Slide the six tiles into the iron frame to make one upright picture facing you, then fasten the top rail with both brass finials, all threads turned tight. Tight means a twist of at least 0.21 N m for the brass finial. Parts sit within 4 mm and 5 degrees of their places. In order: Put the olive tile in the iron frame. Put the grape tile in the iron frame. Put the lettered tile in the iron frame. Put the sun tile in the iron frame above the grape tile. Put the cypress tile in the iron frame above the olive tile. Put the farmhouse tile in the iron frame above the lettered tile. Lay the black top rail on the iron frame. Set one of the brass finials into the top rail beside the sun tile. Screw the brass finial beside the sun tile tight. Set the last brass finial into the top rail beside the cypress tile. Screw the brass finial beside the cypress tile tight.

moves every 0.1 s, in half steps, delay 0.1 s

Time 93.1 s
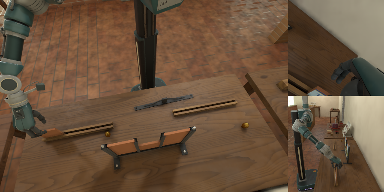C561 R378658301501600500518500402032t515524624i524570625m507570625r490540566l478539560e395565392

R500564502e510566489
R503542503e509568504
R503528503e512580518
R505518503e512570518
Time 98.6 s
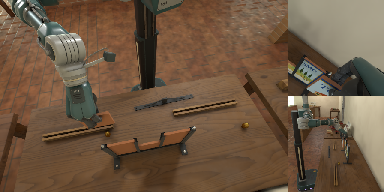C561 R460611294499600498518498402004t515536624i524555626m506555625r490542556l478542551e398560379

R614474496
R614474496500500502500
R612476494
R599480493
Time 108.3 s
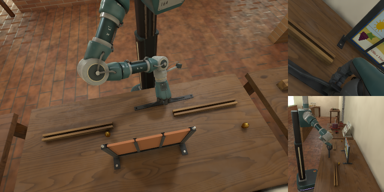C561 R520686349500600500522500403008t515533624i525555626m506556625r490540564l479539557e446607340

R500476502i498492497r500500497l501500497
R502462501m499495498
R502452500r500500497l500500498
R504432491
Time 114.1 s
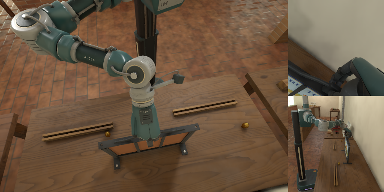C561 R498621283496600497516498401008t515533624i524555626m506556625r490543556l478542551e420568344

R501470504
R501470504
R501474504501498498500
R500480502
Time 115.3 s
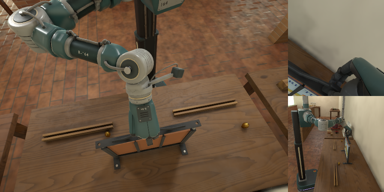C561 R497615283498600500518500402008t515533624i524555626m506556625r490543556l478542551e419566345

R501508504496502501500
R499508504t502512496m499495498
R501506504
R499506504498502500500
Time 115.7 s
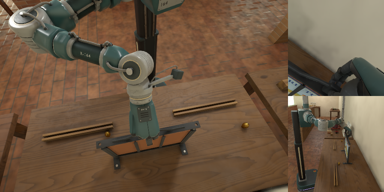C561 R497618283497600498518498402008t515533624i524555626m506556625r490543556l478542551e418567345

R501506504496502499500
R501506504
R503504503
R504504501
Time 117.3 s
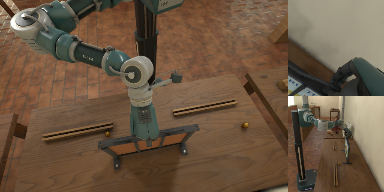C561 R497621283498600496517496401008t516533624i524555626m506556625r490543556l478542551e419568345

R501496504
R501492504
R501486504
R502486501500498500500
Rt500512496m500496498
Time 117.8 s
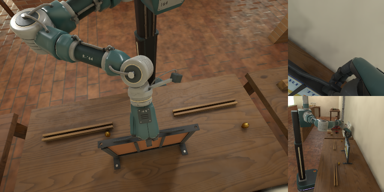C561 R497620283498600496517496401008t516533624i524556626m506556625r490543556l478542551e418568345

R502496501500498500500
R501500504
R501504504
R501506504
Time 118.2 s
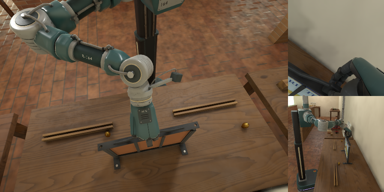C561 R497621283498600496518497402008t515533624i524555626m506557625r490543556l478542551e418568345

R500508502
R501508504
R501496504
hold
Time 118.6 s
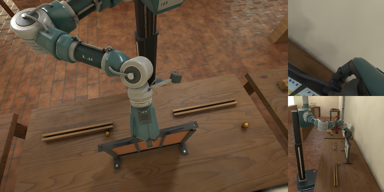C561 R497621283498600496518496402007t515534624i524555626m506556625r490543556l478542551e419568345

hold
hold
hold
hold
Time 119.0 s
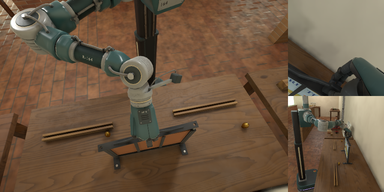C561 R497621283498600496518497402008t514533624i524555626m506557625r490543556l478542551e419568345

hold
R501494504
R501488504t502511497m500494498
R500486502
R502488501500502500500
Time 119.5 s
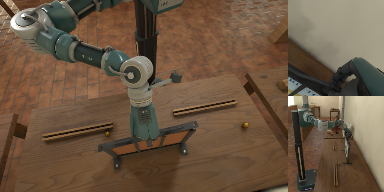C561 R497621283498600496518497402008t515533624i524555626m506557626r490543556l478542551e418568345

hold
R503496503500504500500
hold
R501496504498502500500
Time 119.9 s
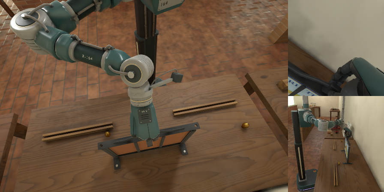C561 R497620282498600497516497401008t515533624i524555626m506556626r490543556l478542551e419568345

R501496504498502500500
hold
R501500504500502500500
R501504504
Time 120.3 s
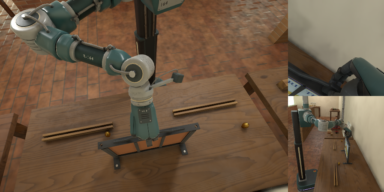C561 R497620282497600496515496401008t515533624i524555626m506556626r490543556l478542551e419568345

R501508504
R502508501
R502508501
R501506504
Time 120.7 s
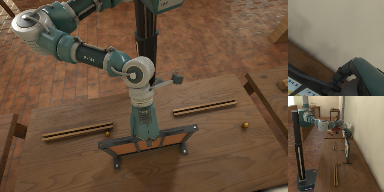C561 R497622282497600496514496401008t515533624i524555626m506556626r490543556l478542551e419569344

R501506504
R501506504
R501508504
R501508504
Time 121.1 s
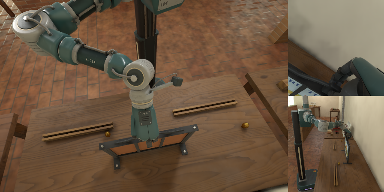C561 R497625282497600496514496401008t515533624i524555626m506556626r490543556l478542551e419569344

R501508504
R501510504
R500496502
hold
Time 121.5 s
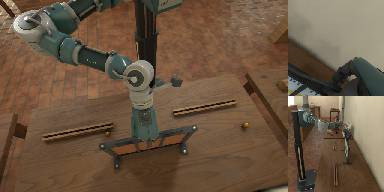C561 R497626283498600495514496401007t515533624i524554626m506555625r490543556l478542551e419570344

hold
hold
hold
hold
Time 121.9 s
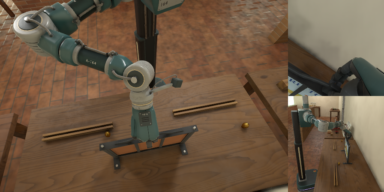C561 R497625282497600496514496401008t515533624i524555626m506556626r490543556l478542551e419570344

R501494504t501511497i499495498
R501496504t501504499i500498499m500498499
Rt500499500i500501500m500501500
R501492504t500499500
R503468503t500499500i500502500m500502500
R507444504t500498500i500502500m500502500
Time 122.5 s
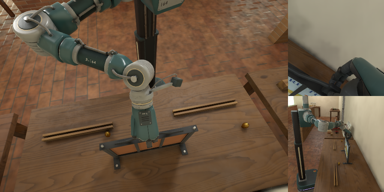C561 R497624283497600496514496401011t515531624i524556626m506557626r490543556l478542551e419569344

R535434516t500496500i500505500m500505500
R565442532500498500500t500491500i500512500m500512500r500499502l500499501
R595462543500494500500t500487500i500516500m500516500r500498506l501498505
R606480549t500485500i500517500m500516500r500499504l500498504e572500446
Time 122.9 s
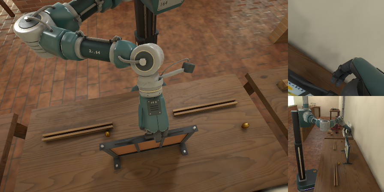C561 R508612287498600496516496401031t515522625i524568626m507569626r490542558l478541552e426568339

R611490552500496500500t500491500r501497504l501499506e584504445
R611490552500496500500t500497500r500499505e588504448
R611492554500494500500l501500504
R609494554500494500500r500501503
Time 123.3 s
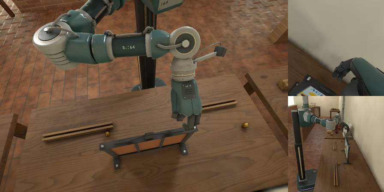C561 R531610297498600496519496402050t515514625i524579626m507579626r490540564l479540558e444569328

R611492552500494500500
R611492552r500500501e612498469
R611490552500496500500
R611490554500494500500
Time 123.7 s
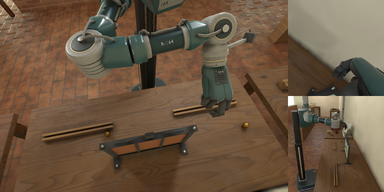C561 R550609306498600496522496402050t515514625i524579626m507579626r490540566l479540560e461570322

R609492552500494500500
R609492552500494500500e611494500
R609492552
R611492552500496498500
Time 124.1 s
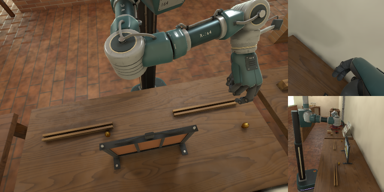C561 R572608316498600496526497403050t515514625i524579626m507579626r490540566l479540560e484570320

R611492552500494498500
R611492552e608492532
R609490552498494500500e606486539
R609490552e606486547
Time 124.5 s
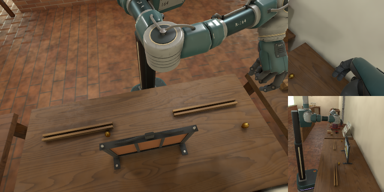C561 R595606326498600496528497404050t515514625i524579626m507579626r490540566l479540560e507568325

R609494552500494498500e596486551
R611494552500494498500e596472558
R610496550500492498500
R610508546500490498500
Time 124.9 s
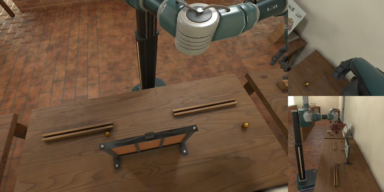C561 R620605337498600496533497406050t515514625i524579626m507579626r490540566l479540560e532563339

R602526533500482498500e571504567
R590548518500472500500
R562572492501464498500
R530594470503462497500
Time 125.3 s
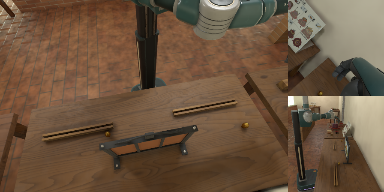C561 R639614341498600496549498413050t515514625i524579626m507579626r490540566l479540560e544566351

R494604450501466498500
R474604442501470498500
R461602439501470498500
R457600440502468500500
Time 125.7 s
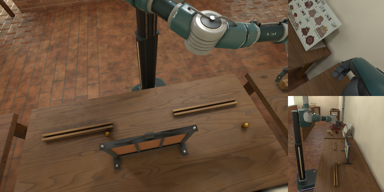C561 R637632332499600497565499424050t515514625i524579626m507579626r490540566l479540560e539575346

R457598440502468500500
R457596440502468500500
R460592444504468499500
R463586449502470500500
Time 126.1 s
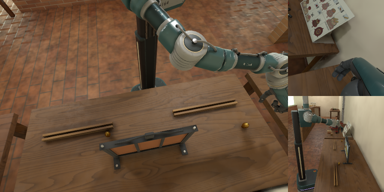C561 R628654318499600499582500443050t515514625i524579626m507579626r490540566l479540560e526589340

R470586460501476498500
R479586470500486498500e503538520
R486576485500494500500
R495560495
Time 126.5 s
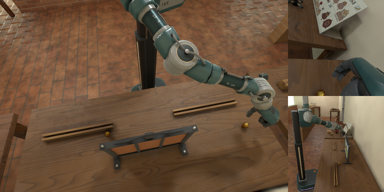C561 R624669311500600500588500453050t515514625i524579626m507579626r490540566l479540560e524596341

R499536502
R499512502
hold
hold
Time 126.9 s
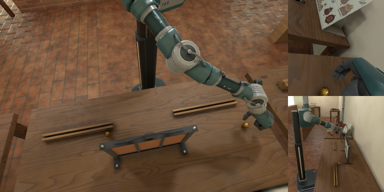C561 R623675311500600500588500453050t515514625i524579626m507579626r490540566l479540560e527599345

hold
hold
R497498503
hold
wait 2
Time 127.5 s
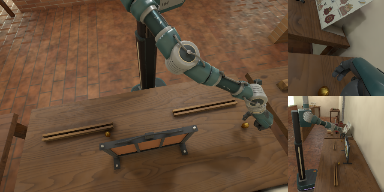C561 R623675311500600500588500453050t515514625i524579626m507579626r490540566l479540560e527599345

R499516502t500503500i500496500m500496500
R499534502t500505500i500495500m500495500
R499546502t500501500i500499500m500499500
R503540503t500506499i499497499m500497499r500500499l500500499
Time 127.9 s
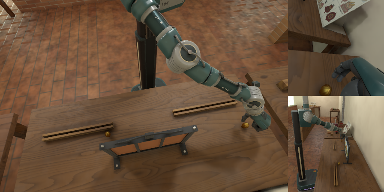C561 R623681310500600500588500453043t515517625i524575626m507575626r490540566l479540560e530602349

R500536502t500502500i500499500m500499500r500500501l500499500
R499530504t500503500i500497500m500497500r500501500
R497520505t500506499i500496499m500496499r500500498l500500499e545496551
Rt500499500i500500499m500500499r500499500l501500500e525494529
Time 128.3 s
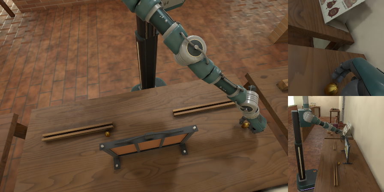C561 R624687310500600500588500453038t515520624i524573626m506573626r490541566l479539559e536603357

R496496501t500498500i500502500m500502500r500500501
Rr500500501l500500501e500500500
hold
hold
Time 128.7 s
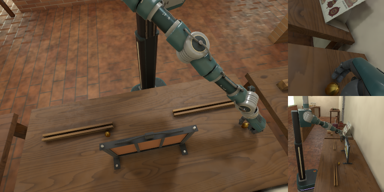C561 R624688310500600500588500453040t515520624i524574625m507574625r490540566l479539560e540603361

hold
Rt500505500i500495500m500495500
hold
Rt500505500i500495500m500495500
Rt500504500i500495500m500495500
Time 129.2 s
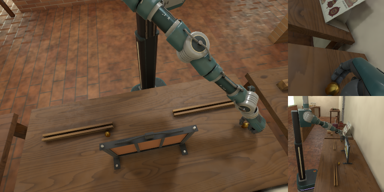C561 R624688310500600500588500453030t515524624i524569625m506569625r490540566l478539560e540603361

Rt500504500i500495500m500495500
Rt500498500i500495500m500495500
Ri500495500m500495500
Rt500501500i499500500m500499500
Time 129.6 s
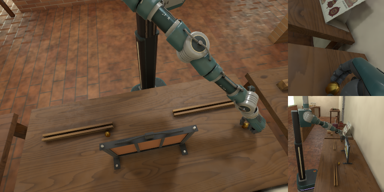C561 R624688310500600500588500453025t515524624i524564625m507564626r490540566l478539560e540603361

Rt500508499i499499499m500498499r500500499l500500499
Rt501513498i499497499m500497498r500500497l501500497
Rt501514497i500494498m499494497
Rt501512497r500500497l501501497
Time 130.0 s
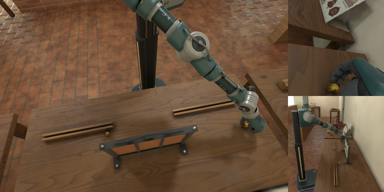C561 R624688310500600500588500453022t515527624i523564625m507564625r490540564l479539558e540603361

R498486500t501513497i499493498m500492497r500500497l501501497e480502476
R497472503r500500497e452500444
R492458500500498498500m500493498r500500497l500500498
R475448500500492500500r500500497l500500498
